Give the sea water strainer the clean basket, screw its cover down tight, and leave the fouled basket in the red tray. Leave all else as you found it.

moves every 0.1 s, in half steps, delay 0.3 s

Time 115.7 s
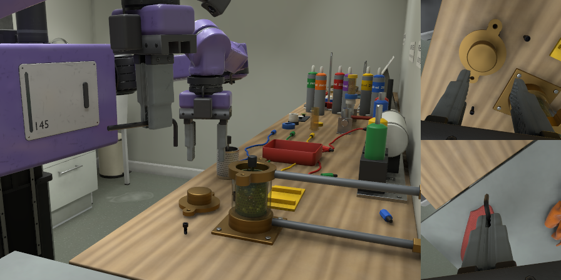C513 R485528370502600501569499428004e407505357 L499556447501600499599499486050e512515530

L585476421e486496417
L570488437e486500430
L551496453e488502447
L530498474e493506471
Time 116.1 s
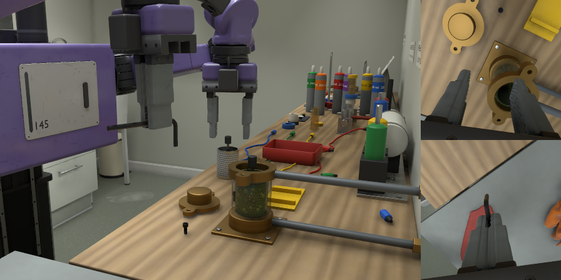C513 R485528370502600501569499428004e407505357 L510545436500600500599500486050e511508519

Le497504484
hold
hold
L502502499
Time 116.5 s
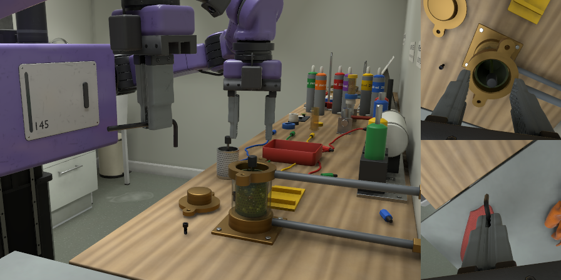C513 R485528370502600501569499428004e407505357 L518544428500600500599500486050e509508510

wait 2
L499508496500500500484
L499516490
L498534486
L500546482
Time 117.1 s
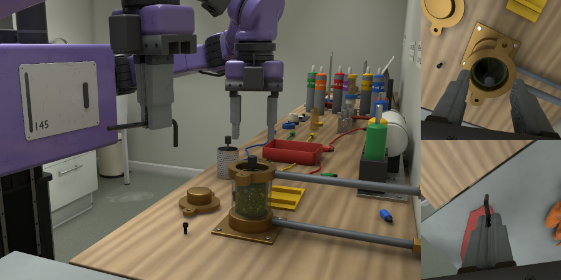C513 R485528370502600501569499428004e407505357 L519544428500600500599499486050e509509509

L500552484
L499548490
L499534496
L499520498
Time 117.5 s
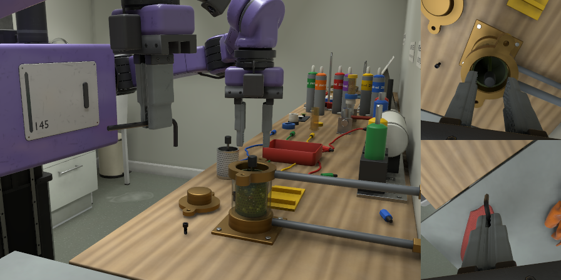C513 R485528370502600501569499428004e407505357 L519548426500600500599500486034e508510508

L500510500
hold
hold
L500500500501500502466
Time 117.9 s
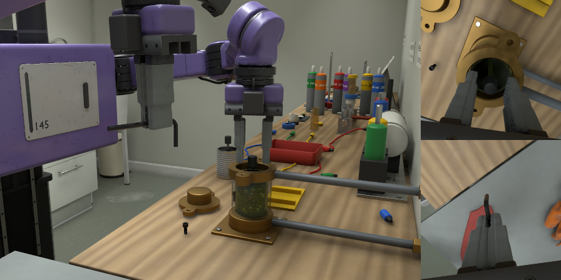C513 R485528370502600501569499428004e407505357 L519554425500600500599500486034e509513507

Le500510497
hold
L500500500500500500500
hold
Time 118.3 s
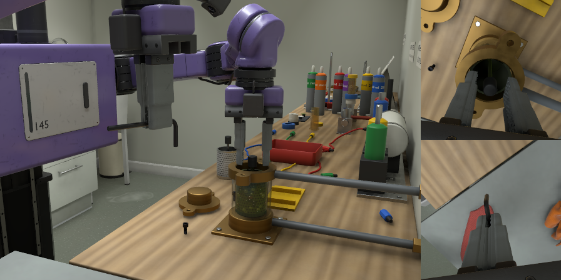C513 R485528370502600501569499428004e407505357 L519554425500600500599500486032e509514507

hold
hold
L500490500
L500476500
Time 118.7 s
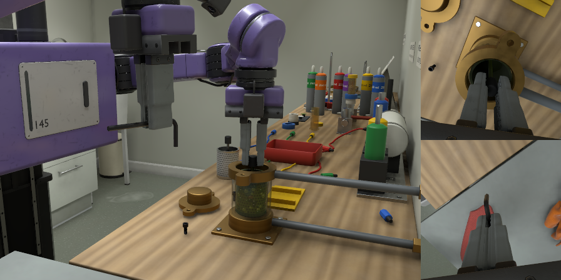C513 R485528370502600501569499428004e407504356 L519554425500600500599500486015e509515507

L500452500
L498426501
L498402501
L498386501e478434487
L500380503e475434487
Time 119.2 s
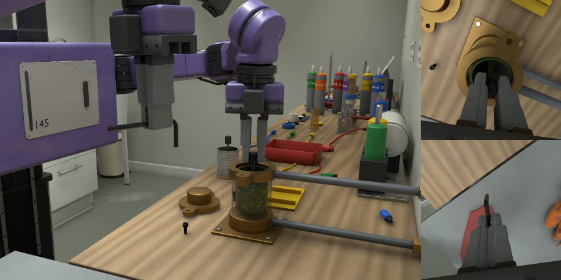C513 R485528370502600501569499428004e407504356 L519552425500600500599500486015e509513506

L502382511e475436493
L512398535e486444517
L521422564e500458548
L535452604e517478589
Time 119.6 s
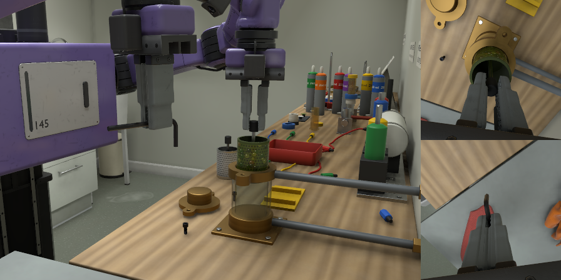C513 R485528370502600501569499428004e407505357 L519537425500600500599500486015e506504505

L546480638e526498624
L554498662e525512648
L559510674e518522657
L559514680
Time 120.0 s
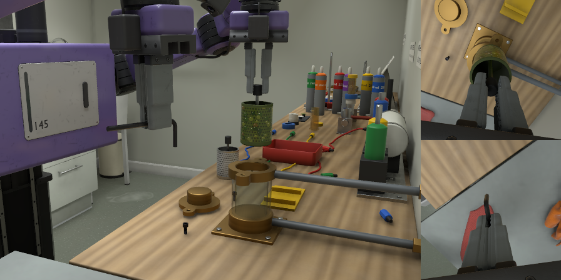C513 R485528369502600501569499428004e407505357 L521523432500600500599500486015e505497510

L559520680
L559526680
L557532678
L557540678
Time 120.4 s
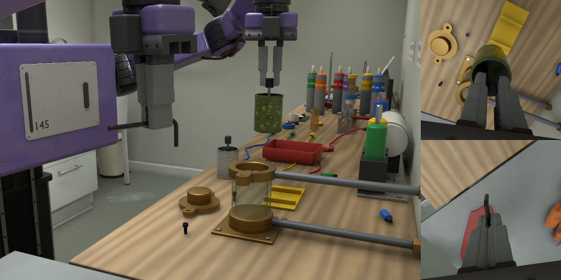C513 R485528370502600501569499428004e407505357 L530523456500600499599500486015e509499532

L557546678
L557550675
L557552675e452558603
L557554675
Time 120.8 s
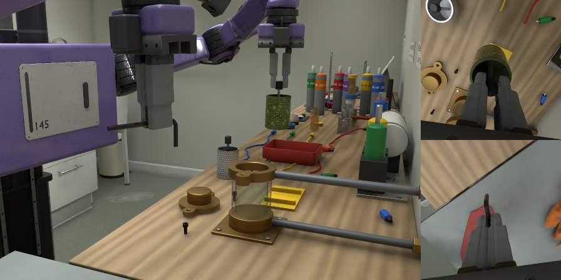C513 R485528370502600501569499428004e407505357 L538527483500600499599500486015e506504554

L556554674
L554556665
L548556652
L539554627
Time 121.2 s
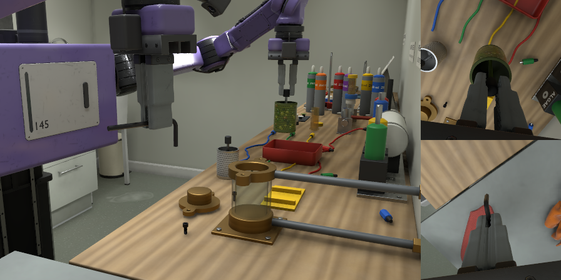C513 R485528370502600501569499428004e407505357 L547535509500600499599500486015e499512570

L533550601
L522540571
L515528545
L508516525
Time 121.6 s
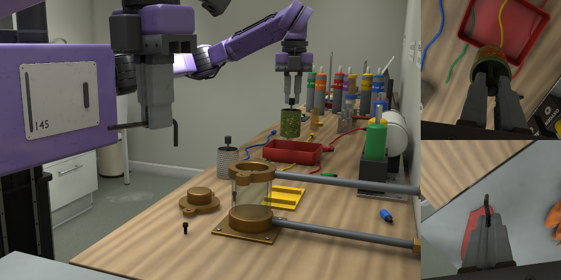C513 R485528370502600501569499428004e407505357 L555543532500600500599500486015e492517580

hold
hold
hold
hold
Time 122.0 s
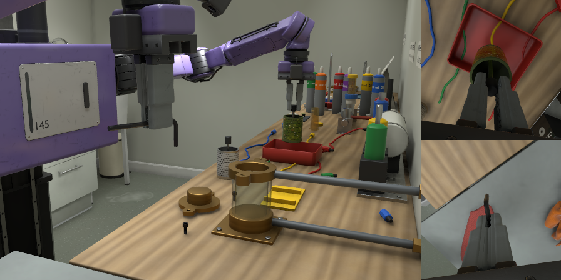C513 R485528370502600501569499428004e407505357 L558548541500600500599500486015e489519582

L500508500
L500518500
L500538500
L500554500
L500560500
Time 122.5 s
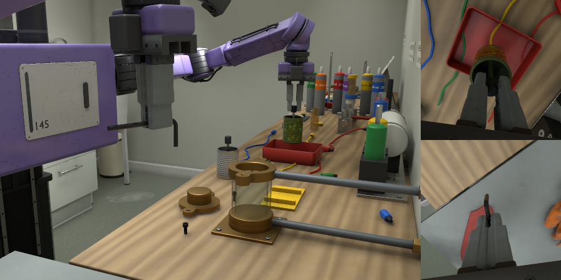C513 R485528370502600501569499428004e407505357 L558549542500600500599500486015e489519583

L498556501
L498540501
L497524500500500500522
L499512498
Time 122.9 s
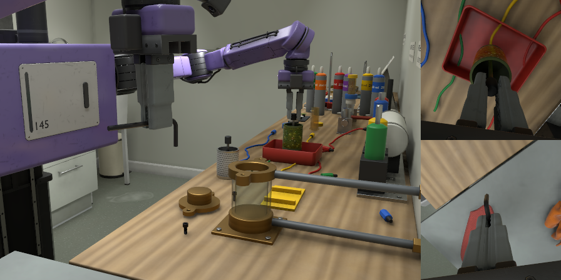C513 R485528370502600501569499428004e407505357 L558556542500600500599500486015e488520583

hold
hold
hold
hold
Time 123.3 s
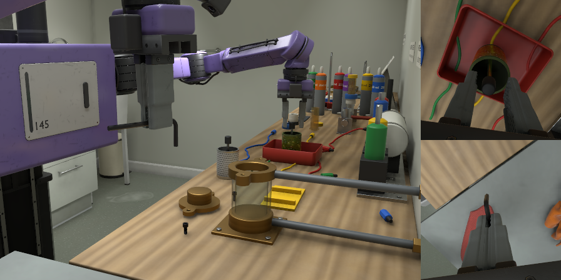C513 R485528370502600501569499428004e407505357 L558561542500600500599500486037e487521584

L500490500
L499480498
L495460497
L486446491500500500514
L466438474
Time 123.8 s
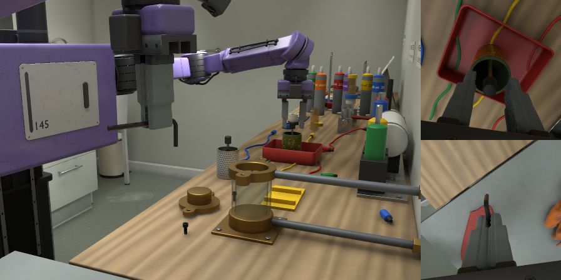C513 R485528370502600501569499428004e407505357 L558561542500600500599500486037e487521584

L444442454
L413456427
L387474407
L373488393
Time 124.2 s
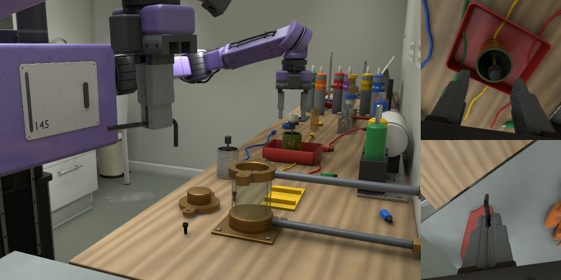C513 R485528370502600501569499428004e407505357 L556553540500600500599500486051e487520584

L364498390
L364504390
L367508393
L376510401e521496484
